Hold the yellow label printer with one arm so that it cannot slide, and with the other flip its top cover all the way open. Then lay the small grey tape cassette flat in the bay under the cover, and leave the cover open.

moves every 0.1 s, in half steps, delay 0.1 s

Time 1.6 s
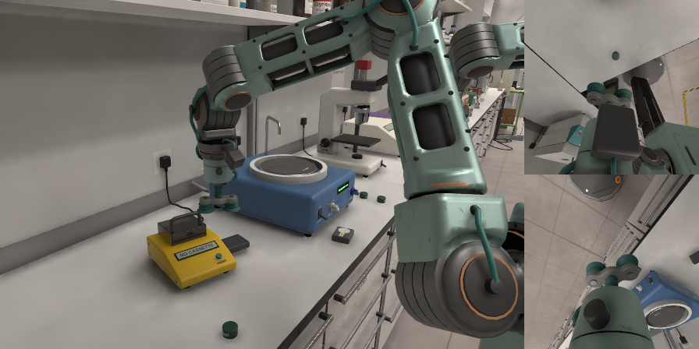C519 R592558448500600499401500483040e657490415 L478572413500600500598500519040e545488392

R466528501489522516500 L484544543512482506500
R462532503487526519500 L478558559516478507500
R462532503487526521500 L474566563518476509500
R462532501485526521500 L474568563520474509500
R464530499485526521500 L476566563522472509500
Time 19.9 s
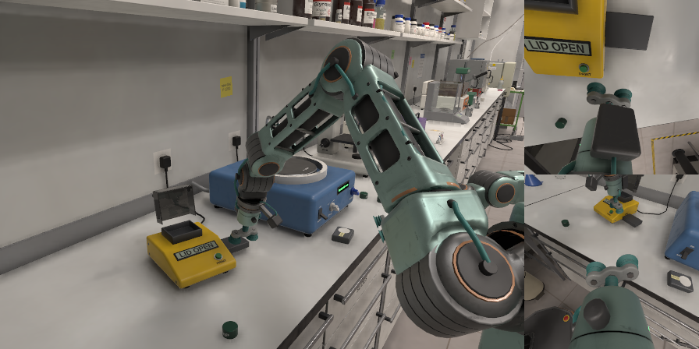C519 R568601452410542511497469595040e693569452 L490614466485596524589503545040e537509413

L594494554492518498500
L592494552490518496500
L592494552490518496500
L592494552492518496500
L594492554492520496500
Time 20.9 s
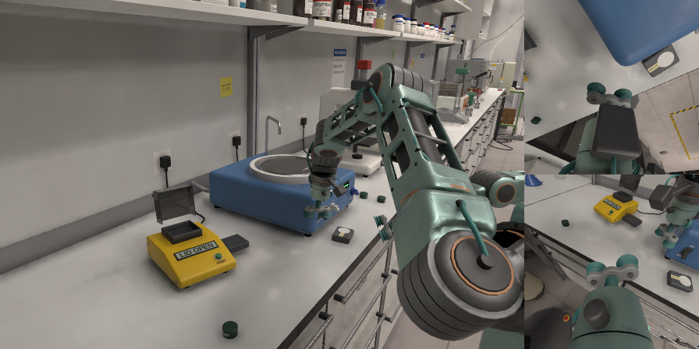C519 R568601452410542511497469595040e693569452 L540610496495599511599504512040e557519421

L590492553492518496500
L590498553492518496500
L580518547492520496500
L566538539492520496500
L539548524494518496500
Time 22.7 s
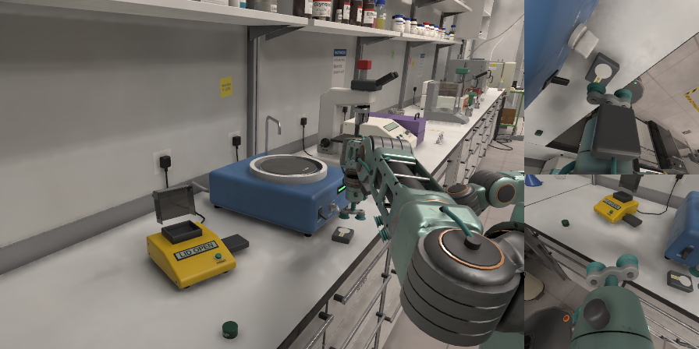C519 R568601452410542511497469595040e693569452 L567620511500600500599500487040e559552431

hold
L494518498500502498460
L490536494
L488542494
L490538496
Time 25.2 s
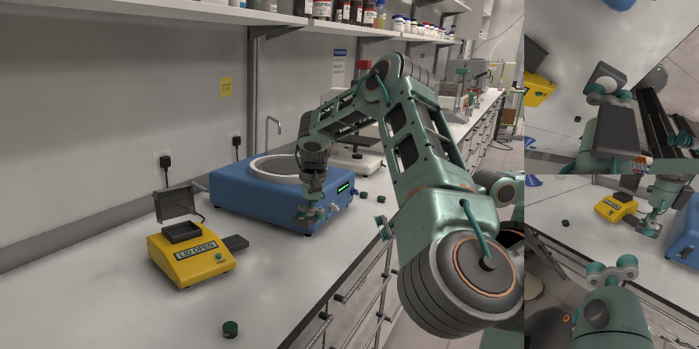C519 R568601452410542511497469595040e693569452 L528606481500600501595500470000e557515418

L391494470498510498500
L391494470498510498500
L391494470498510498500
L393496470500510498500
L393494470500512498500
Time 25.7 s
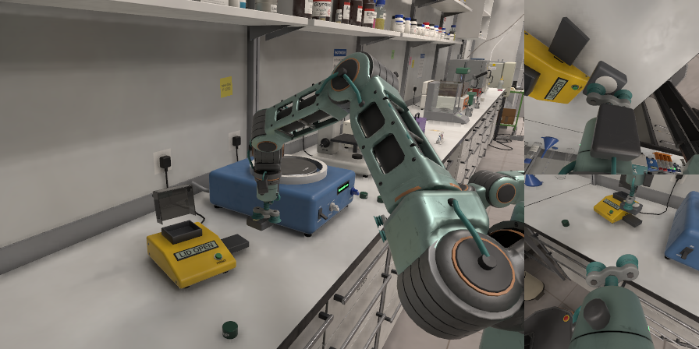C519 R568601452410542511497469595040e693569452 L499605473499600500592501460000e541515418

L393494472498510498500
L393494472498510498500
L393494472498510498500
L391496478500510498500
L394500490500510496500
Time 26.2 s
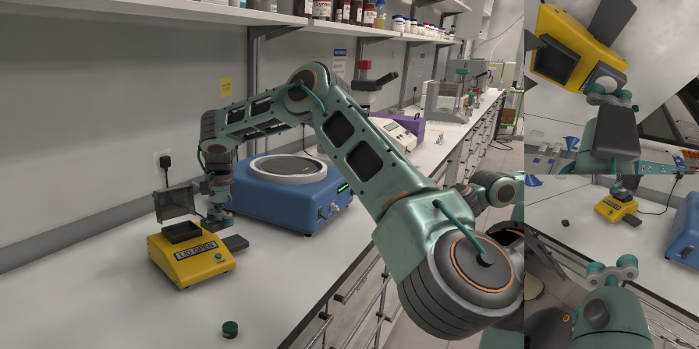C519 R568601452410542511497469595040e693569452 L470603465499600501587501451000e522519414

L409508524498510496500
L428516555498510498500
L446514556500506500500e430616489
L464508539
L485500521500498498500
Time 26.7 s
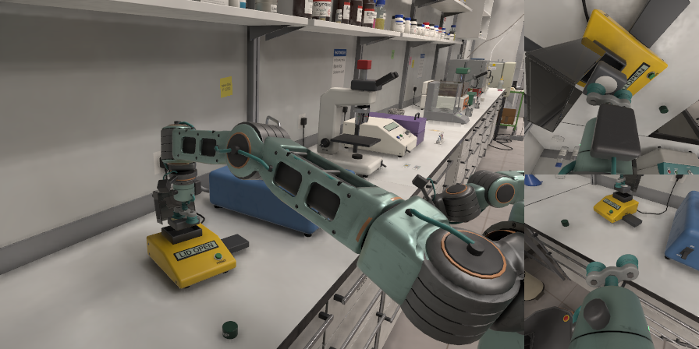C519 R568601452410542511497469595040e693569452 L449606474500600500583500444000e497542409

L498498506
hold
L504502500498500496500
hold
hold
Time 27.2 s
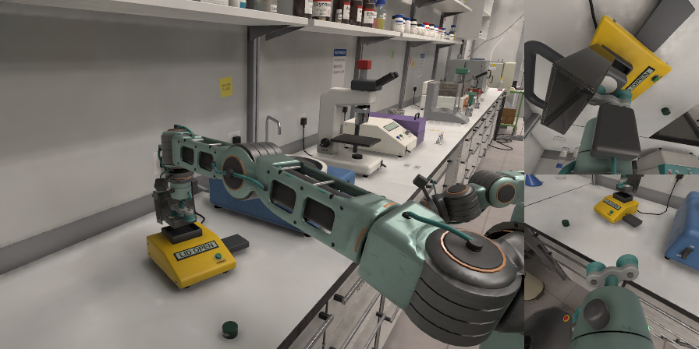C519 R568601452410542511497469595040e693569452 L447606476500600501583501444000e495551409

L502498498498500496500
hold
L504506496496500496500
L504518496
L504524496
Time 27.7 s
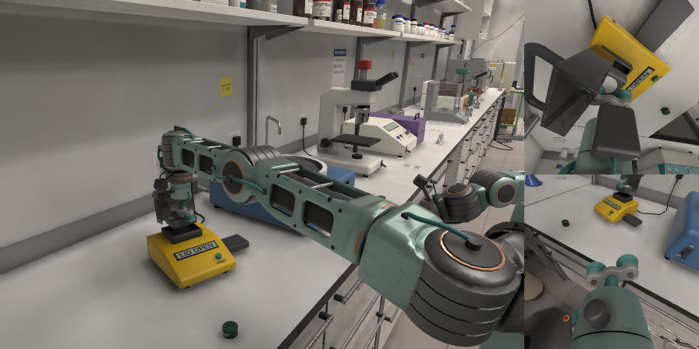C519 R568601452410542511497469595040e693569452 L447607476501600500583499444000e495553410

L504526496
L504524496
L502524496
L502528498
L502532498
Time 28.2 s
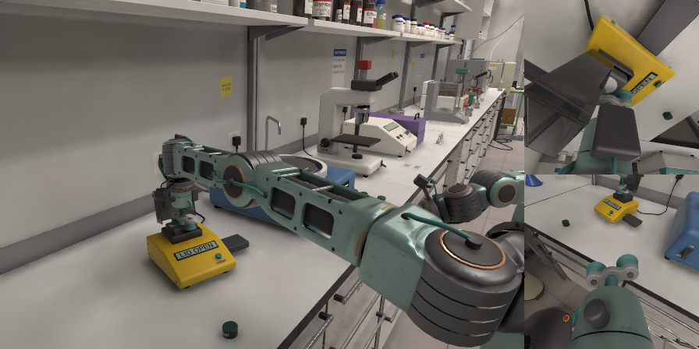C519 R568601452410542511497469595040e693569452 L448612476500600500583500444000e495555410

L502536498
L502538498
L502540496
hold
hold
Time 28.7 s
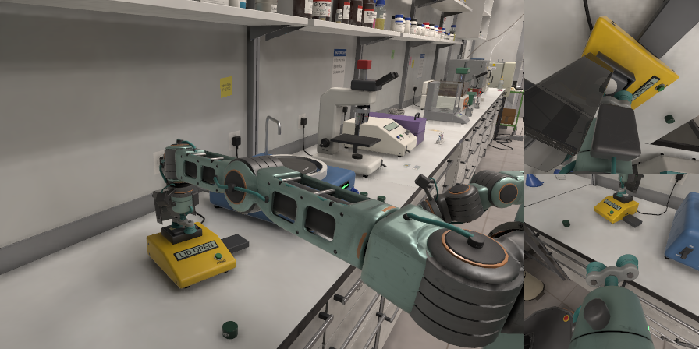C519 R569600451410542511497469595040e693569452 L448615476499600501583501444000e495558410

hold
L502524496498502496530
L502516496
L502506498496502496500
L502496498
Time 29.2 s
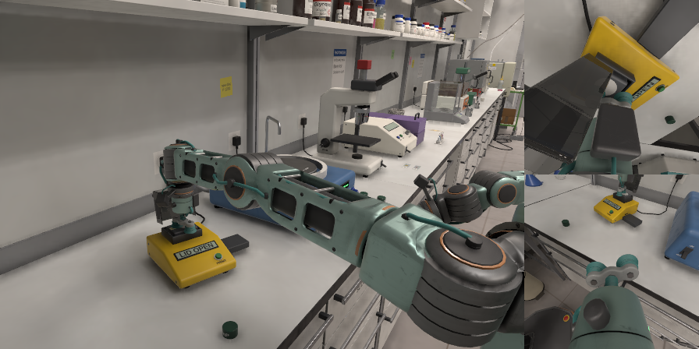C519 R568601452410542511497469595040e693570452 L448616476500600500583500444040e495556410

L502482498
L504476496
L512460488
L521442477e512414492
L534430459
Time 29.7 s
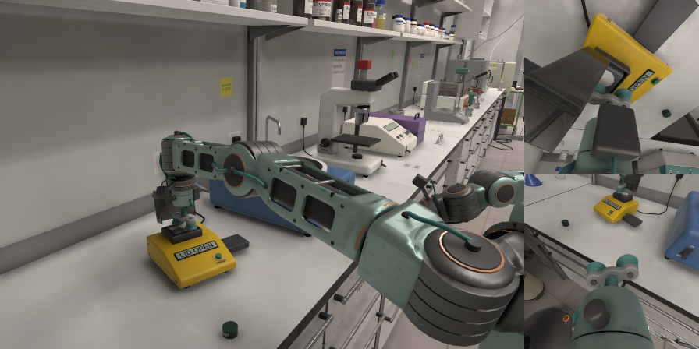C519 R568601452410542511497469595040e693569452 L449609474501600499582499443040e496550410

L546426444
L550420438
L546422438
L536436449498500500500
L527456463
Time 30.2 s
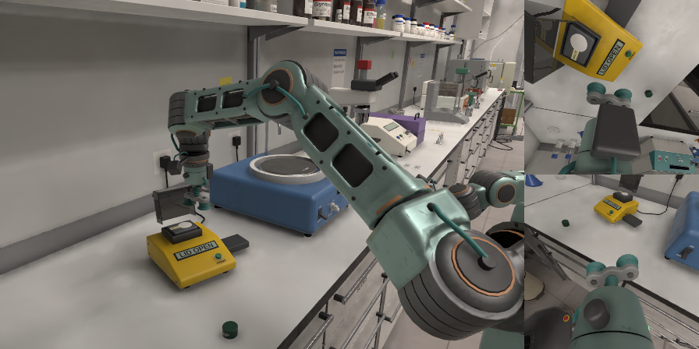C519 R568601452410542511497469595040e693569452 L460589459501600500583499444040e510518408

L513478481
L504494496
hold
hold
hold
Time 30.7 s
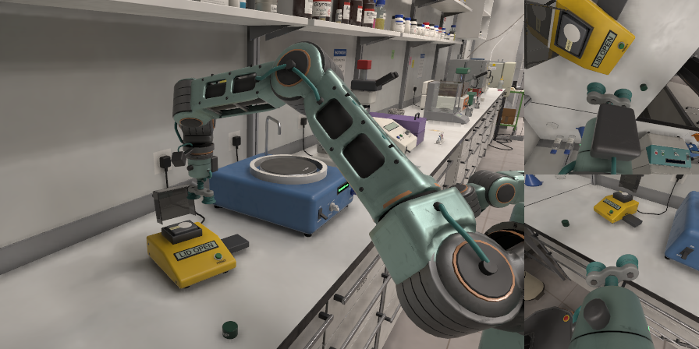C519 R568601452410542511497469595040e693569452 L463585456501600500583499444040e516511406

hold
hold
hold
hold
hold
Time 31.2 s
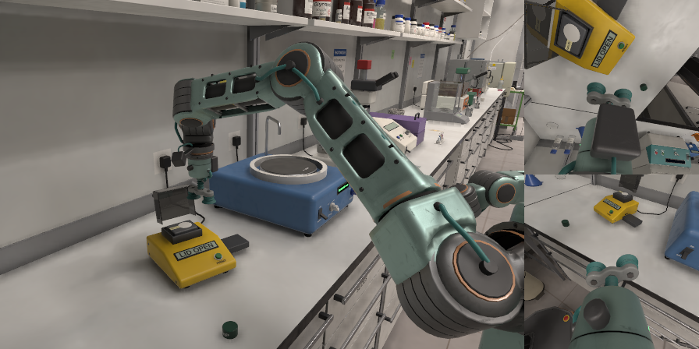C519 R568601452410542511497469595040e693569452 L463585456501600499583499444040e516511406

L502500500
hold
hold
hold
hold
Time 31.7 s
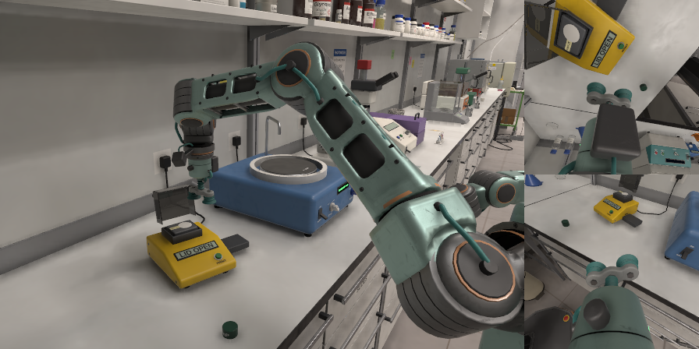C519 R568601452410542511497469595040e693569452 L463585456501600499583499444040e516511406

done
